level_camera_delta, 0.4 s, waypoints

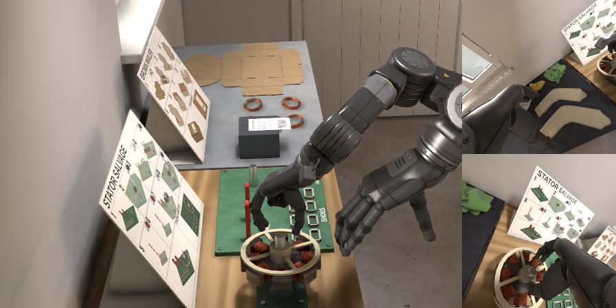R 51 774 1208, 0 100 0, -92 0 40, 50, tips 15 14 124, 24 79 125, 6 79 126, -10 40 66, -22 39 60. L 183 579 865, 0 100 0, 100 0 1, 96, tips 15 12 123, 21 -106 124, 4 -106 125, -13 -107 122, -28 -104 102. Base. Camera 939, -2 45 89, 100 5 0

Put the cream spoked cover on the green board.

R500537501t500501501i500499500m500499500r500500500l500500500 L500500499500500500500 B500500500
